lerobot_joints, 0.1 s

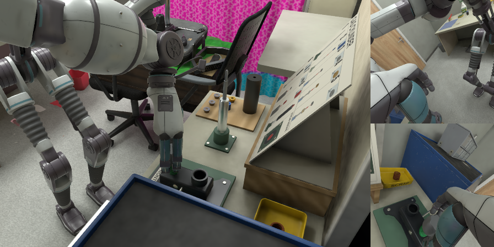R joints 128 16 -119 105 -113 89 -42, 697 3 115, -1 0 -100, 69 -72 -1, 63, tips 21 16 153, 30 99 154, 6 100 154. L joints 125 63 -94 133 119 -61 -46, 451 120 278, 0 0 -100, 32 95 0, 57, tips 21 -19 153, 30 -97 155, 6 -97 154. Torso joints 426. Base. Camera 1087 -371 637, -53 58 -62, 74 67 -1
{"right_j1.pos": 128.3, "right_j2.pos": 16.5, "right_j3.pos": -119.2, "right_j4.pos": 105.3, "right_j5.pos": -113.2, "right_j6.pos": 88.8, "right_j7.pos": -41.6, "right_grip.pos": 53, "right_thumb_x.pos": 21.2, "right_thumb_y.pos": 16.2, "right_thumb_z.pos": 152.9, "right_index_x.pos": 30.2, "right_index_y.pos": 99.5, "right_index_z.pos": 154.3, "right_middle_x.pos": 6.1, "right_middle_y.pos": 100.1, "right_middle_z.pos": 154.5, "left_j1.pos": 125.1, "left_j2.pos": 63.4, "left_j3.pos": -94.4, "left_j4.pos": 132.9, "left_j5.pos": 119.3, "left_j6.pos": -61.5, "left_j7.pos": -46.3, "left_grip.pos": 48, "left_thumb_x.pos": 20.8, "left_thumb_y.pos": -19.3, "left_thumb_z.pos": 153.4, "left_index_x.pos": 30.0, "left_index_y.pos": -96.5, "left_index_z.pos": 154.5, "left_middle_x.pos": 5.5, "left_middle_y.pos": -96.5, "left_middle_z.pos": 154.2, "t1.pos": 426.1, "forward.pos": 0.0, "left.pos": 0.0, "turn_left.pos": 0.0}

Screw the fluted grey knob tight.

{"right_j1.pos": 131.8, "right_j2.pos": 22.0, "right_j3.pos": -123.4, "right_j4.pos": 112.6, "right_j5.pos": -126.0, "right_j6.pos": 73.2, "right_j7.pos": -60.7, "right_grip.pos": 53, "right_thumb_x.pos": 21.2, "right_thumb_y.pos": 15.5, "right_thumb_z.pos": 153.0, "right_index_x.pos": 30.2, "right_index_y.pos": 99.4, "right_index_z.pos": 154.2, "right_middle_x.pos": 6.1, "right_middle_y.pos": 100.1, "right_middle_z.pos": 154.4, "left_j1.pos": 125.4, "left_j2.pos": 63.4, "left_j3.pos": -94.2, "left_j4.pos": 132.9, "left_j5.pos": 119.4, "left_j6.pos": -61.6, "left_j7.pos": -46.1, "left_grip.pos": 48, "left_thumb_x.pos": 20.9, "left_thumb_y.pos": -19.0, "left_thumb_z.pos": 153.4, "left_index_x.pos": 29.9, "left_index_y.pos": -97.1, "left_index_z.pos": 154.5, "left_middle_x.pos": 5.5, "left_middle_y.pos": -96.6, "left_middle_z.pos": 154.2, "t1.pos": 424.3, "forward.pos": 0.0, "left.pos": 0.0, "turn_left.pos": 0.0}
